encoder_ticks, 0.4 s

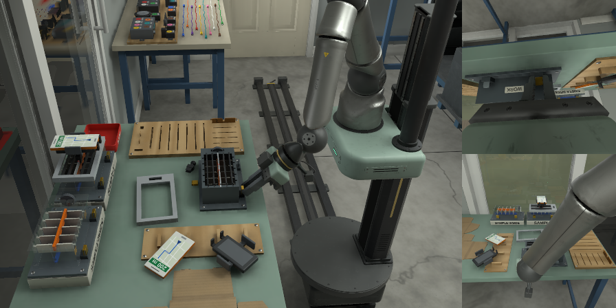R joints -44 31 11 123 -98 41 -39, 449 336 882, 72 -1 -70, 1 100 0, 15. Torso joints 487. Base. Camera 571 1276 1674, -7 -81 -58, -100 8 1
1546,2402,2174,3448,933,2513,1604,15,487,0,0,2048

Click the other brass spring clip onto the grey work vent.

1546,2403,2174,3446,934,2513,1603,30,487,0,0,2048
